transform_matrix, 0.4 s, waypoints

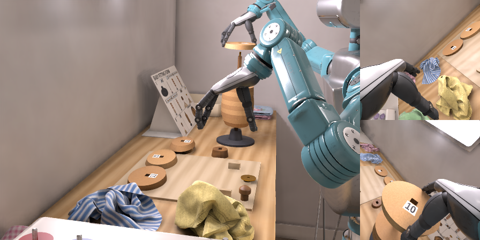R 459 -487 1184, -2 19 -98, 94 34 5, 96, tips 15 -16 121, 21 112 121, 5 109 125. L 409 319 1052, 0 0 -100, -100 0 0, 96, tips 15 12 123, 21 -106 124, 4 -106 125. Base. Camera 313 1260 1289, 21 -95 -24, -98 -22 2
right matrix: -0.342 0.939 -0.019 0.459 0.922 0.340 0.188 -0.487 0.183 0.047 -0.982 1.184; gripper: 0.096; thumb: 0.015 -0.016 0.121; index: 0.021 0.112 0.121; middle: 0.005 0.109 0.125
left matrix: 0.000 -1.000 0.000 0.409 -1.000 0.000 0.000 0.319 0.000 0.000 -1.000 1.052; gripper: 0.096; thumb: 0.015 0.012 0.123; index: 0.021 -0.106 0.124; middle: 0.004 -0.106 0.125
base: 0.000 0.000 0.000

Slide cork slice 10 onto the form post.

right matrix: -0.339 0.941 -0.019 0.458 0.924 0.336 0.183 -0.489 0.178 0.044 -0.983 1.184; thumb: 0.014 0.004 0.125; index: 0.020 0.094 0.127; middle: 0.006 0.099 0.126
left matrix: 0.000 -1.000 0.000 0.409 -1.000 0.000 0.000 0.320 0.000 0.000 -1.000 1.052
